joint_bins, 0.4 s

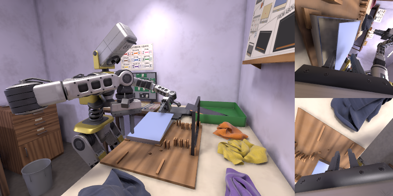R joints 87 83 -78 129 -84 97 -82, 317 -321 164, 0 0 -100, -78 -62 0, 26. L joints 57 64 -76 99 139 -71 -3, 355 165 89, -29 -84 -46, -11 -45 89, 44. Torso joints 358. Base. Camera 551 -804 401, -28 94 -20, 96 28 -4

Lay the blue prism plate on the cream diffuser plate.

128 128 128 128 128 128 128 59 144 129 122 148 88 135 162 112 128 128 128 128
